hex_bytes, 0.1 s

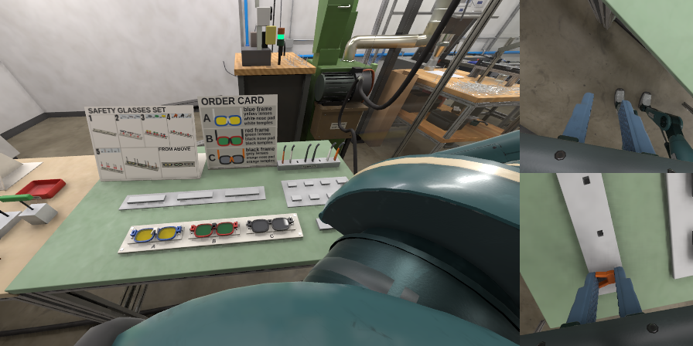R 370 501 332, -2 100 1, -8 -1 100, 21. L -525 394 43, 0 100 1, 82 0 57, 32. Base. Head -40 42. Camera 525, 0 67 74, 100 0 0

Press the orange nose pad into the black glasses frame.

81B8037A7800800800E67800800800800800800B4A800800800800800
